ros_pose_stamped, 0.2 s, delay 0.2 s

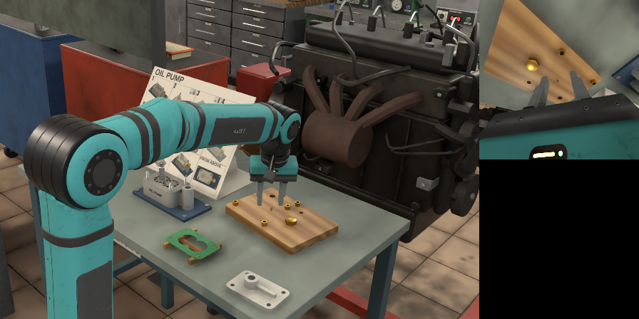R 650 112 918, 11 13 -99, -75 66 0, 42. Camera -257 -671 1583, 64 64 -42, 71 -70 4
pose: {position: {x: 0.6500, y: 0.1123, z: 0.9179}, orientation: {x: -0.412, y: 0.907, z: 0.036, w: 0.077}}
gripper: {position: 0.0417}

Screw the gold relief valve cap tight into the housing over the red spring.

pose: {position: {x: 0.6768, y: 0.0620, z: 0.8943}, orientation: {x: -0.463, y: 0.886, z: 0.000, w: 0.000}}
